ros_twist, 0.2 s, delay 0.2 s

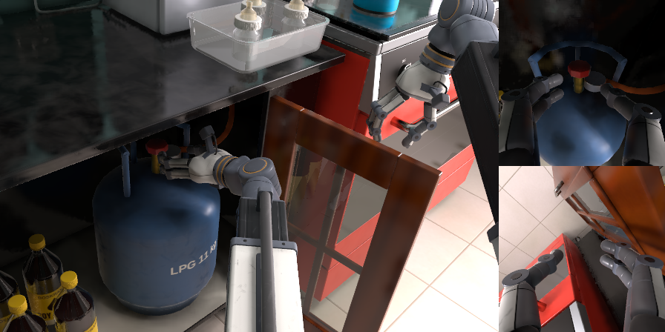R 664 -83 711, -2 24 -97, -14 96 24, 52, tips 0 -35 146, 12 34 146, -12 34 146. L 726 322 584, 69 65 -31, 68 -73 0, 51, tips 0 35 146, 12 -34 147, -12 -34 147. Camera -130 227 1174, 82 -5 -58, 1 -100 10

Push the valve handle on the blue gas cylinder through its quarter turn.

right_twist: {linear: {x: 0.000, y: 0.000, z: 0.000}, angular: {x: 0.00, y: 0.00, z: 0.00}}
right_gripper: {position: 0.052}
right_thumb: {thumb_x: 0.000, thumb_y: 0.000, thumb_z: 0.000}
right_index: {index_x: 0.000, index_y: 0.000, index_z: 0.000}
right_middle: {middle_x: 0.000, middle_y: 0.000, middle_z: 0.000}
left_twist: {linear: {x: 0.046, y: 0.046, z: -0.001}, angular: {x: -0.10, y: 0.07, z: 0.13}}
left_gripper: {position: 0.052}
left_thumb: {thumb_x: 0.000, thumb_y: 0.000, thumb_z: 0.000}
left_index: {index_x: 0.000, index_y: 0.000, index_z: 0.000}
left_middle: {middle_x: 0.000, middle_y: 0.000, middle_z: 0.000}
